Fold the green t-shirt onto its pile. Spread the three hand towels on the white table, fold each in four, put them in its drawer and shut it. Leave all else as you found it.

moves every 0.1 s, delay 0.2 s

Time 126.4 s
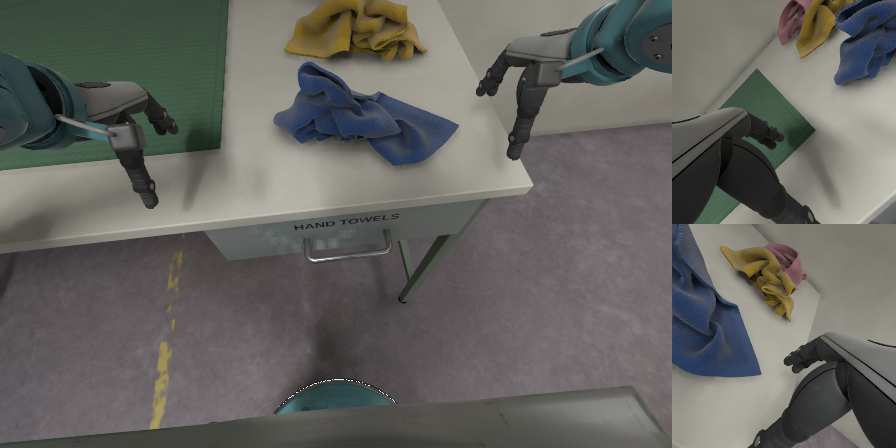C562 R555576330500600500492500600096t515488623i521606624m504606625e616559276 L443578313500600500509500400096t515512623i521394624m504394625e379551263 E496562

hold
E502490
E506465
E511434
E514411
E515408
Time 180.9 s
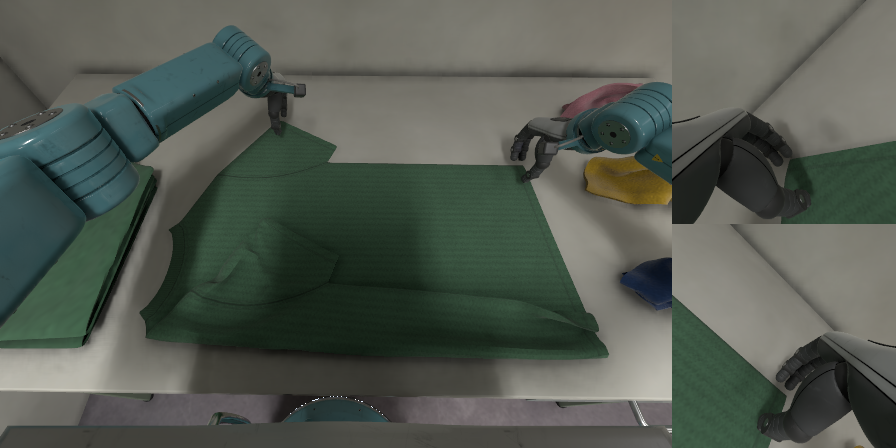C557 R592615356500600500501500600042t515518624i521575625m504575625e621561265 L468615390500600500499500400042t515482624i521425625m504425625e434556301 E500557

R501509501 L499508501
R500506500 L499506500
R500503500
hold
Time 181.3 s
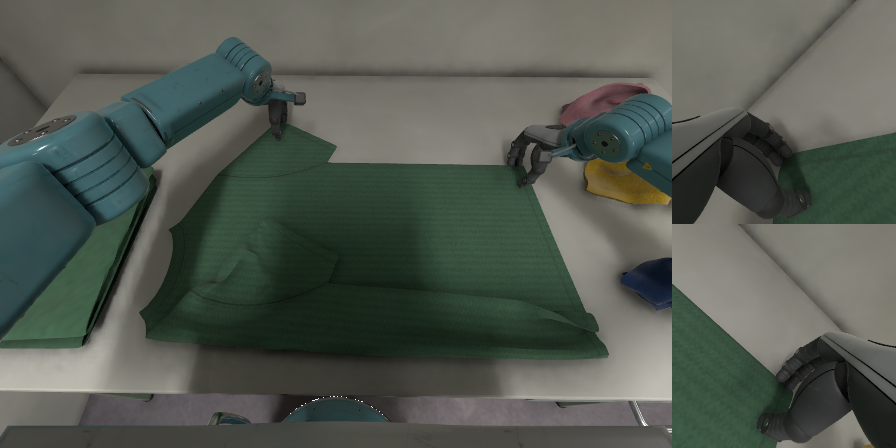C557 R592619356500600500501500600042t515518624i521575625m504575625e620563265 L467618390500600500499500400042t515482624i521425625m504425625e436558301 E500557

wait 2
L500501500
Rt500503500i500498500m500499500 Lt500497500i500501500m500501500
Rt500509499i500494499m500497499 Lt500490498i500506499m500503499
Rt501515497i500490498m500495499 Lt501483497i499510499m500506499
Rt501514497i500491498m500495499 Lt501484496i499510498m500506498
Rt501512497i500492498m500495499 Lt501486497i500510498m500507499
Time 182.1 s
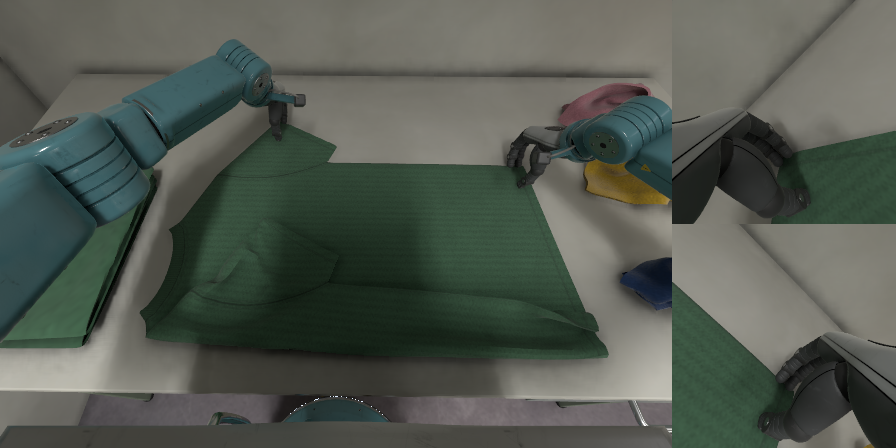C557 R592619356500600500501500600037t515521624i521573625m504574625e620563265 L467619390500600500499500400038t515479624i521426625m504426625e436558301 E500557

Rt500505500i500496500m500496500 Lt500494499i500505499
Rt500503500i500497500m500496500 L500500500i500503500
Rt500500501 Lt500502502i500500501m500502501
Rt500502500i500497500m500497500 Li500500501m500502501
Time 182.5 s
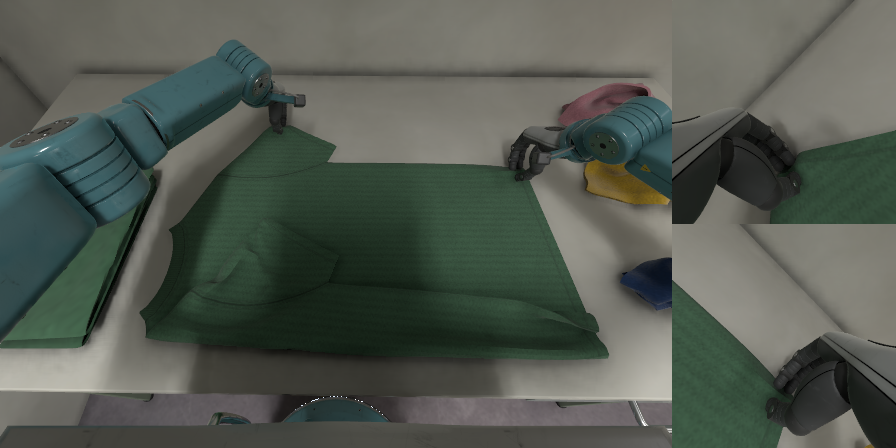C557 R592619356500600500501500600014t516536621i521563623m504568624e620563265 L467619390500600500499500400011t516462621i521438623m504434624e436558300 E500557

Rt499500500i500499500 Lt500503502
Rt500504499i500497500m500497500 Lt500499500i500502500m500503500
Rt500502500m500497500 Lt499500500i500501500
Rt500507498i500495499m500496499 Lt500496499i500503500m500503500
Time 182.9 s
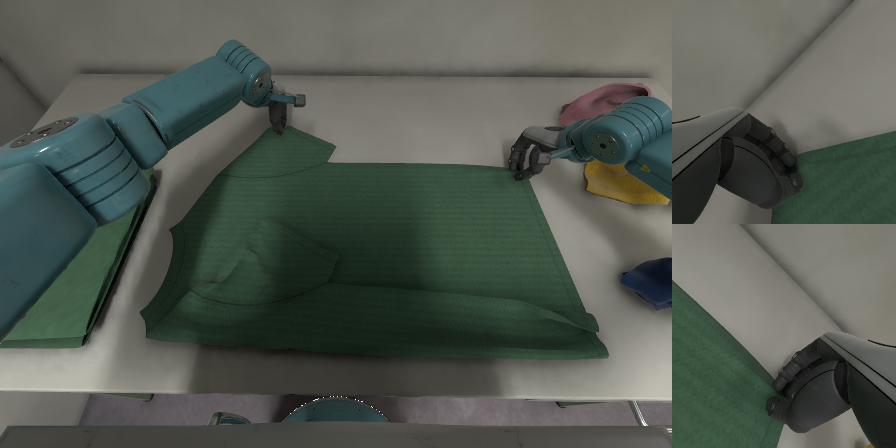C557 R592619356500600500501500600010t516537622i521560623m504565624e620563265 L467619390500600500499500400012t516464623i521438624m504436625e436558301 E500557

Rt500508498i500494499m500496499 Lt500496499i500503500
Rt501513495i500491497m500494498 Lt501490497i500507498m500504499
Lt501488496i500509497m500505498
Rt502517492i499487495m500494498 Lt502483493i500512495m500507497
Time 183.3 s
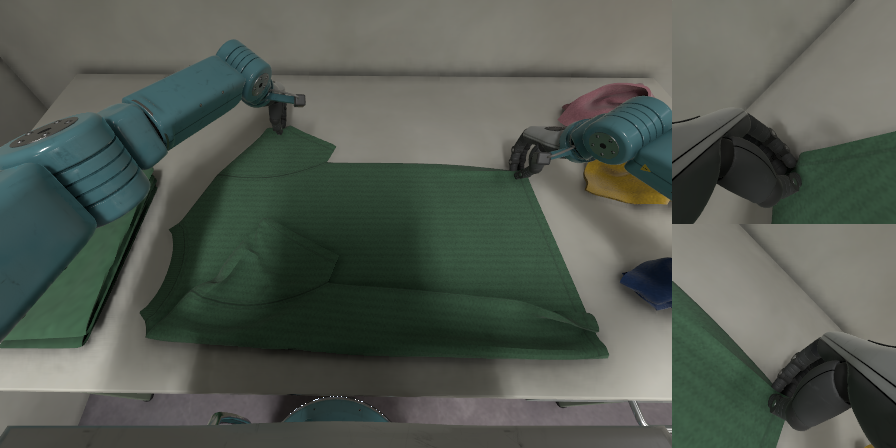C557 R592619356500600500501500600002t516541621i521557623m504560623e620563265 L467619390500600500499500400007t516462622i521441624m504439625e436558300 E500557

Lm500506498
Rt502520491i499485494m500493498 Lt502484492i499512495m500506498
Rt503521490i500484493 Lt503484492i498513495
Rt503522490i500483493m501492498 Lt503483492i498514494m501505498
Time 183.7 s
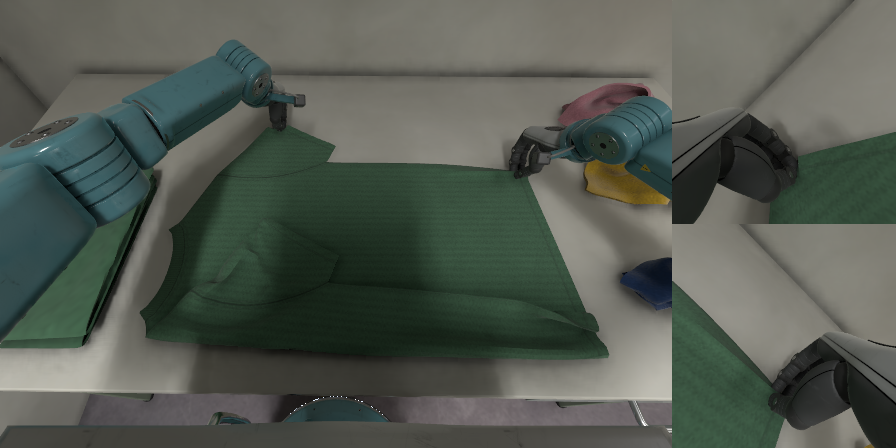C557 R592619356500600500501500600000t516542621i520556624m504558623e620563265 L467619390500600500499500400000t516453620i522446623m504445622e436558300 E500557

Rt502523489m501492497 Li499515494
Rt502523489i497483493 Lt504483491i500516493m500505498
Rt502524488i496482492m500492496 Li500517493m500505498
Lt503482491m500506498
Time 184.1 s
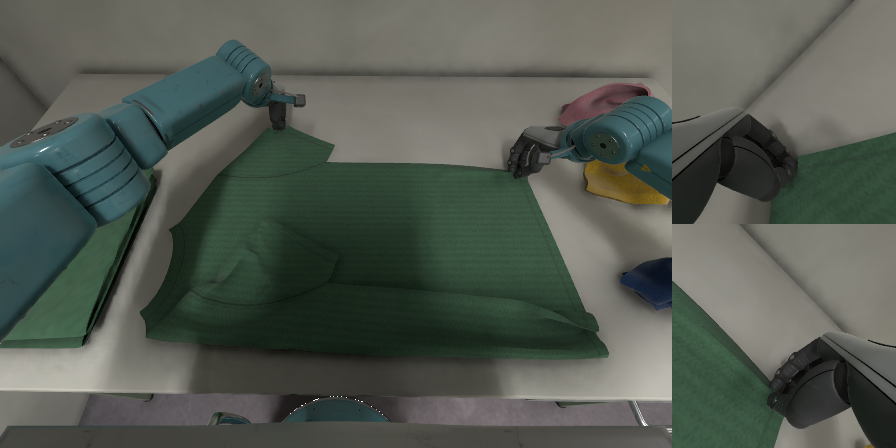C557 R592619356500600500501500600000t517542622i524556624m505556624e620563265 L467619390500600500499500400000t515452620i520445624m505448622e436558301 E500557

Rm500492496
Li494509496
Lm501505498
Rt502525488 Lt503490495i497507497
